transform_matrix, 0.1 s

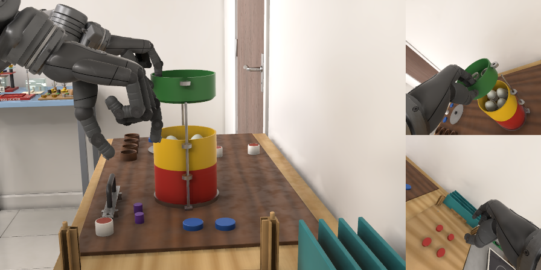R 522 -304 301, 25 4 -97, 95 17 26, 28, tips 15 17 124, 15 77 126, 7 44 74, -10 40 66, -22 39 59. L 543 249 294, 40 16 -90, -83 -35 -43, 0, tips 15 -41 123, 23 -53 125, 6 -54 125, -10 -42 56, -22 -42 51. Base. Camera 561 -924 456, 8 97 -24, 100 -8 -2
right matrix: -0.175 0.951 0.253 0.522 0.985 0.169 0.044 -0.304 -0.001 0.257 -0.966 0.301; gripper: 0.028; thumb: 0.015 0.017 0.124; index: 0.015 0.077 0.126; middle: 0.007 0.044 0.074; ring: -0.010 0.040 0.066; little: -0.022 0.039 0.059
left matrix: 0.382 -0.832 0.402 0.543 -0.924 -0.349 0.156 0.249 0.010 -0.432 -0.902 0.294; gripper: 0.000; thumb: 0.015 -0.041 0.123; index: 0.023 -0.053 0.125; middle: 0.006 -0.054 0.125; ring: -0.010 -0.042 0.056; little: -0.022 -0.042 0.051
base: 0.000 0.000 0.000

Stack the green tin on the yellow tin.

right matrix: -0.175 0.951 0.254 0.522 0.985 0.169 0.043 -0.304 -0.002 0.257 -0.966 0.301; little: -0.021 0.039 0.059
left matrix: 0.385 -0.828 0.408 0.543 -0.923 -0.352 0.156 0.250 0.015 -0.437 -0.900 0.270; thumb: 0.023 -0.084 0.094; index: 0.018 -0.032 0.113; middle: 0.004 -0.030 0.109; ring: -0.010 -0.042 0.057
